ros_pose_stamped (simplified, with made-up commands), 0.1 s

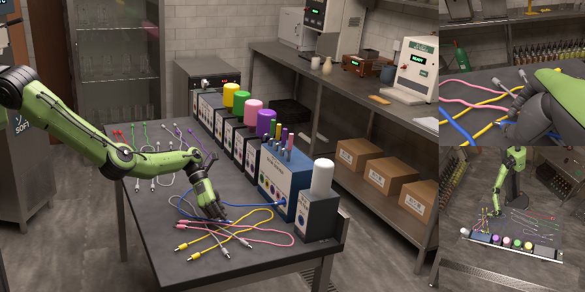R 305 -712 33, 13 -58 -80, -97 -24 2, 3, tips 16 34 123, 16 61 124, 6 44 73, -10 40 65. Base. Camera -840 -1041 845, 86 27 -42, 31 -95 4
pose: {position: {x: 0.3053, y: -0.7117, z: 0.0329}, orientation: {x: 0.750, y: -0.582, z: 0.242, w: 0.198}}
gripper: {position: 0.0032}
thumb: {thumb_x: 0.0156, thumb_y: 0.0339, thumb_z: 0.1234}
index: {index_x: 0.0161, index_y: 0.0606, index_z: 0.1244}
middle: {middle_x: 0.0062, middle_y: 0.0435, middle_z: 0.0734}
ring: {ring_x: -0.0099, ring_y: 0.0405, ring_z: 0.0655}
base: {forward: 0.0000, left: 0.0000, turn_left: 0.000}

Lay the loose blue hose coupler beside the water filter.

pose: {position: {x: 0.3056, y: -0.7121, z: 0.0193}, orientation: {x: 0.753, y: -0.581, z: 0.245, w: 0.189}}
gripper: {position: 0.0122}
thumb: {thumb_x: 0.0149, thumb_y: 0.0276, thumb_z: 0.1245}
index: {index_x: 0.0150, index_y: 0.0659, index_z: 0.1256}
middle: {middle_x: 0.0062, middle_y: 0.0435, middle_z: 0.0742}
ring: {ring_x: -0.0100, ring_y: 0.0407, ring_z: 0.0664}
